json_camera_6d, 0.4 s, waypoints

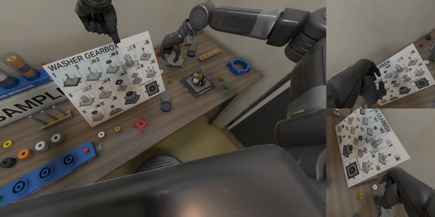R 32 -241 595, 2 44 90, -95 -28 16, 22, tips 15 21 124, 15 72 125, 7 43 74, -10 40 66, -21 39 59. L -151 -207 370, 0 49 87, 60 70 -39, 6, tips 17 -32 106, 18 -62 108, 6 -44 75, -10 -40 66, -22 -39 59. Base. Head -12 59. Camera 565, 1 -49 -87
{"right": {"position": [0.032, -0.241, 0.595], "rotation": [-0.324, 0.854, -0.408, -0.946, -0.283, 0.158], "gripper": 0.022, "thumb": [0.015, 0.021, 0.124], "index": [0.015, 0.072, 0.125], "middle": [0.007, 0.043, 0.074], "ring": [-0.010, 0.040, 0.066], "little": [-0.021, 0.039, 0.059]}, "left": {"position": [-0.151, -0.207, 0.370], "rotation": [0.800, -0.524, 0.293, 0.600, 0.697, -0.392], "gripper": 0.006, "thumb": [0.017, -0.032, 0.106], "index": [0.018, -0.062, 0.108], "middle": [0.006, -0.044, 0.075], "ring": [-0.010, -0.040, 0.066], "little": [-0.022, -0.039, 0.059]}, "base": [0.000, 0.000, 0.000], "head": [-0.208, 1.027]}

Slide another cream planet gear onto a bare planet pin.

{"right": {"position": [0.001, -0.252, 0.673], "rotation": [-0.754, 0.600, -0.267, -0.655, -0.658, 0.371], "gripper": 0.022, "thumb": [0.015, 0.021, 0.124], "index": [0.015, 0.072, 0.125], "middle": [0.007, 0.043, 0.074], "ring": [-0.010, 0.040, 0.066], "little": [-0.021, 0.039, 0.059]}, "left": {"position": [-0.152, -0.207, 0.371], "rotation": [0.800, -0.524, 0.293, 0.600, 0.698, -0.392], "gripper": 0.006, "thumb": [0.017, -0.032, 0.107], "index": [0.018, -0.062, 0.108], "middle": [0.006, -0.043, 0.074], "ring": [-0.010, -0.040, 0.066], "little": [-0.021, -0.039, 0.059]}, "base": [0.000, -0.001, 0.000], "head": [-0.207, 1.023]}
